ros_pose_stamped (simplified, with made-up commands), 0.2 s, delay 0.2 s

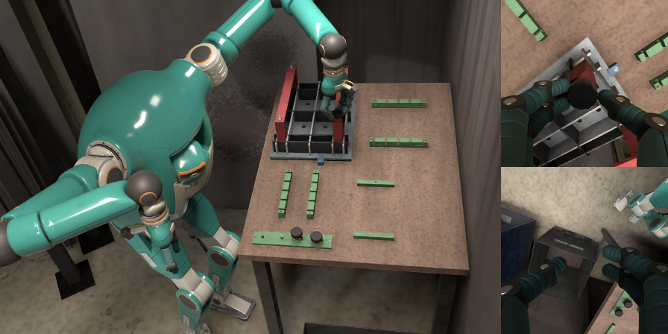R 310 -322 259, 0 0 -100, -68 73 0, 39, tips 0 -29 146, 12 27 147, -12 27 147. L 404 380 170, 0 1 -100, -34 -94 -1, 30, tips 0 24 145, 12 -24 147, -12 -23 147. Base. Camera 975 -824 1267, -44 57 -69, 86 49 -14
right_pose: {position: {x: 0.3098, y: -0.3218, z: 0.2587}, orientation: {x: -0.365, y: 0.931, z: -0.002, w: 0.000}}
right_gripper: {position: 0.0391}
right_thumb: {thumb_x: 0.0000, thumb_y: -0.0288, thumb_z: 0.1456}
right_index: {index_x: 0.0115, index_y: 0.0274, index_z: 0.1467}
right_middle: {middle_x: -0.0115, middle_y: 0.0274, middle_z: 0.1467}
left_pose: {position: {x: 0.4044, y: 0.3798, z: 0.1704}, orientation: {x: -0.985, y: 0.173, z: -0.001, w: 0.003}}
left_gripper: {position: 0.0299}
left_thumb: {thumb_x: 0.0000, thumb_y: 0.0236, thumb_z: 0.1453}
left_index: {index_x: 0.0115, index_y: -0.0238, index_z: 0.1468}
left_middle: {middle_x: -0.0115, middle_y: -0.0231, middle_z: 0.1467}
base: {forward: 0.0000, left: 0.0000, turn_left: 0.000}

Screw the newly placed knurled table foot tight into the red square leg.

right_pose: {position: {x: 0.3098, y: -0.3219, z: 0.2588}, orientation: {x: -0.365, y: 0.931, z: -0.002, w: 0.000}}
right_gripper: {position: 0.0395}
right_thumb: {thumb_x: 0.0000, thumb_y: -0.0292, thumb_z: 0.1458}
right_index: {index_x: 0.0115, index_y: 0.0277, index_z: 0.1468}
right_middle: {middle_x: -0.0115, middle_y: 0.0277, middle_z: 0.1468}
left_pose: {position: {x: 0.4044, y: 0.3796, z: 0.1705}, orientation: {x: -0.985, y: 0.174, z: -0.001, w: 0.003}}
left_gripper: {position: 0.0086}
left_thumb: {thumb_x: 0.0000, thumb_y: -0.0028, thumb_z: 0.1349}
left_index: {index_x: 0.0115, index_y: -0.0019, index_z: 0.1395}
left_middle: {middle_x: -0.0115, middle_y: -0.0008, middle_z: 0.1395}
base: {forward: 0.0001, left: -0.0002, turn_left: 0.000}
